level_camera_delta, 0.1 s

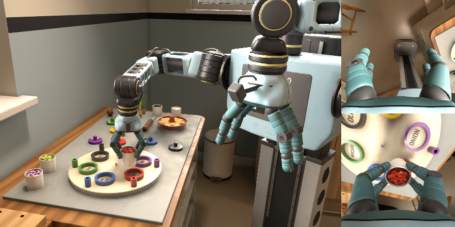R -128 449 901, -1 100 0, 99 1 12, 30, tips 19 -22 130, 19 23 131, -19 27 131, -19 -26 131. L 156 227 484, 0 100 0, -69 0 73, 112, tips 19 66 131, 19 -66 131, -19 -66 131, -19 66 131. Base. Camera 561, 1 33 94, 100 -2 0

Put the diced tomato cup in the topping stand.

R518509482500492499485t500509498i500485495m500482495r500516495 L500500500500500500500 B500500500
